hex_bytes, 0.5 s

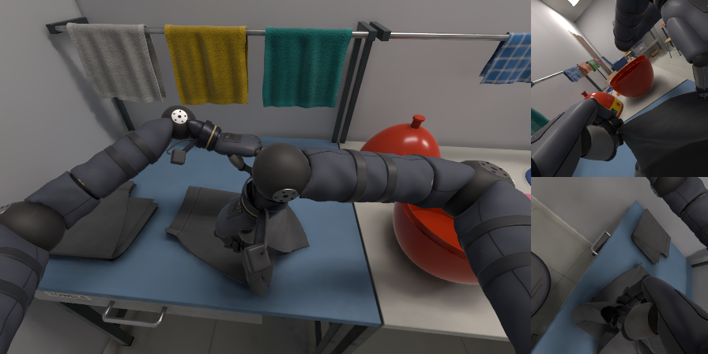R -32 402 240, 26 96 9, -95 24 20, 2, tips 16 42 123, 20 59 126, 3 57 125, -13 53 122, -28 54 110. L -13 380 421, 41 91 -2, -91 41 6, 0, tips 14 -51 119, 22 -60 126, 4 -52 123, -13 -52 121, -28 -53 110. Base. Head 0 42. Camera 1327, 0 67 74, 100 0 0

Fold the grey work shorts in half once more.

81F9DC7BB88D822801FFF8008008008008008008008008008008008008008008007F3A077588A7802810FFF800800800800800800800800800800800800800800800800800800800800
